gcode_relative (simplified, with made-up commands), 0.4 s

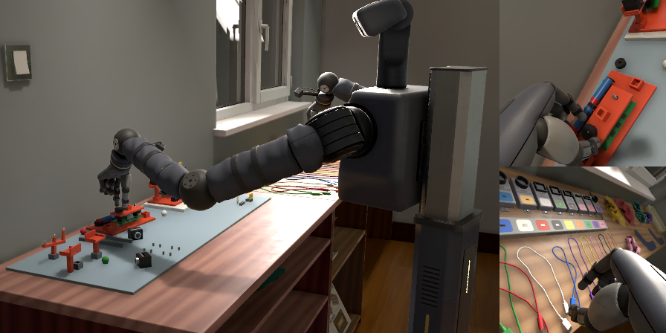R 572 -498 211, -4 -8 -100, 81 -59 1, 13, tips 15 27 124, 15 66 126, 7 44 74, -10 40 66, -22 39 60. L 729 276 83, 0 0 -100, -95 30 0, 16, tips 20 -26 125, 15 -70 126, 6 -43 67, -9 -40 59, -22 -40 54. Base. Camera -587 1343 551, 61 -77 -21, -78 -62 2

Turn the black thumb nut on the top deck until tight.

T1 G91 G1 X0.0 Y0.0 Z0.0 A0.0 B0.0 C0.0 S12.0
T2 G91 G1 X0.7 Y0.2 Z-3.5 A-0.2 B-0.2 C41.4 S17.5
T2 M100 (thumb) -1.1 -0.1 0.0
T2 M100 (index) 0.0 1.2 0.0
T2 M100 (middle) 0.0 -0.7 4.6
T2 M100 (ring) 0.1 0.2 1.8
T2 M100 (little) -0.2 0.3 2.2
